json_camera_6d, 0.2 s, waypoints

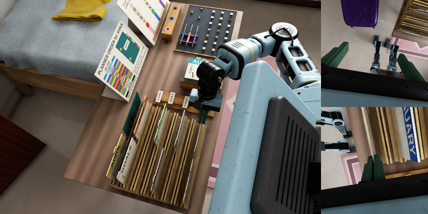R 158 49 1000, -3 76 65, -96 -21 20, 2. L 22 345 553, 9 44 90, 28 -87 40, 110. Base. Camera 1036, -9 -44 -89
{"right": {"position": [0.158, 0.049, 1.000], "rotation": [-0.290, 0.618, -0.730, -0.956, -0.209, 0.203], "gripper": 0.002}, "left": {"position": [0.022, 0.345, 0.553], "rotation": [-0.955, -0.220, 0.199, 0.284, -0.872, 0.399], "gripper": 0.110}, "base": [0.000, 0.000, 0.000]}

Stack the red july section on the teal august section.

{"right": {"position": [0.156, 0.042, 0.986], "rotation": [-0.290, 0.618, -0.731, -0.957, -0.211, 0.201], "gripper": 0.000}, "left": {"position": [0.022, 0.345, 0.553], "rotation": [-0.955, -0.220, 0.199, 0.284, -0.872, 0.399], "gripper": 0.110}, "base": [0.000, 0.000, 0.000]}
